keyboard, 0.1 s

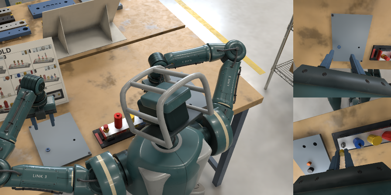R 69 1031 989, 0 100 0, -87 0 -49, 15. L -352 993 815, 0 100 1, 95 0 30, 50. Base. Camera 1138, 2 72 70, 100 -3 0

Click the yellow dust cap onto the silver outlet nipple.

R> a1 f4 s2 x15
